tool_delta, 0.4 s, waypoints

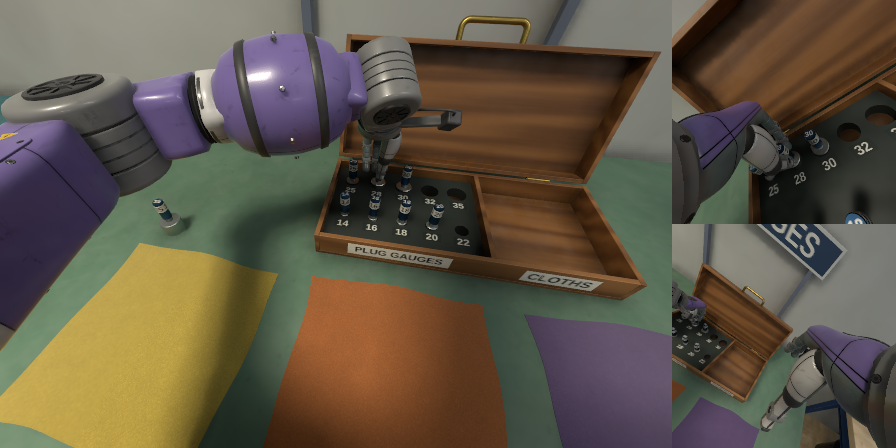R 390 -18 149, 0 100 0, 15 0 99, 96, tips 15 -12 123, 21 106 124, 4 106 125, -13 107 122. L 85 320 417, 0 100 1, -15 1 -99, 7, tips 14 -34 124, 20 -57 126, 4 -55 125, -13 -50 122. Base. Head 9 49. Camera 385, 0 75 66, 100 0 0

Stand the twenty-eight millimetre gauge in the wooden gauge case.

R500500500 L500500504500500500493t502482494i500514495m500506497r500500500 B500500500
